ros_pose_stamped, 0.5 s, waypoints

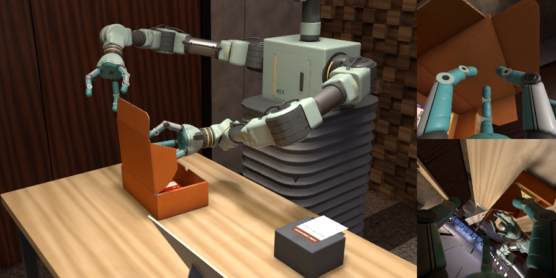R 627 -252 280, 43 62 -66, -90 32 -28, 106, tips 0 -61 146, 53 30 147, -53 30 147. L 616 -31 184, 98 -22 2, 0 9 100, 41, tips 0 29 147, 24 -14 147, -25 -14 147. Base. Camera 1233 1084 657, -56 -76 -34, -80 59 -1
right_pose: {position: {x: 0.6274, y: -0.2519, z: 0.2800}, orientation: {x: -0.570, y: 0.709, z: 0.120, w: 0.398}}
right_gripper: {position: 0.1059}
right_thumb: {thumb_x: 0.0000, thumb_y: -0.0609, thumb_z: 0.1463}
right_index: {index_x: 0.0528, index_y: 0.0302, index_z: 0.1469}
right_middle: {middle_x: -0.0531, middle_y: 0.0303, middle_z: 0.1468}
left_pose: {position: {x: 0.6155, y: -0.0314, z: 0.1841}, orientation: {x: 0.528, y: 0.460, z: 0.422, w: 0.576}}
left_gripper: {position: 0.0411}
left_thumb: {thumb_x: 0.0000, thumb_y: 0.0289, thumb_z: 0.1466}
left_index: {index_x: 0.0244, index_y: -0.0142, index_z: 0.1466}
left_middle: {middle_x: -0.0246, middle_y: -0.0144, middle_z: 0.1468}
base: {forward: 0.0000, left: 0.0000, turn_left: 0.000}

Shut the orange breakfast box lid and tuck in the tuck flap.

right_pose: {position: {x: 0.6269, y: -0.2522, z: 0.2801}, orientation: {x: -0.570, y: 0.709, z: 0.120, w: 0.398}}
right_gripper: {position: 0.1067}
right_thumb: {thumb_x: 0.0000, thumb_y: -0.0616, thumb_z: 0.1471}
right_index: {index_x: 0.0531, index_y: 0.0303, index_z: 0.1469}
right_middle: {middle_x: -0.0534, middle_y: 0.0304, middle_z: 0.1468}
left_pose: {position: {x: 0.6101, y: -0.0287, z: 0.3082}, orientation: {x: 0.653, y: 0.612, z: 0.278, w: 0.349}}
left_gripper: {position: 0.0416}
left_thumb: {thumb_x: 0.0000, thumb_y: 0.0291, thumb_z: 0.1466}
left_index: {index_x: 0.0246, index_y: -0.0144, index_z: 0.1467}
left_middle: {middle_x: -0.0252, middle_y: -0.0148, middle_z: 0.1468}
base: {forward: 0.0002, left: 0.0000, turn_left: 0.000}
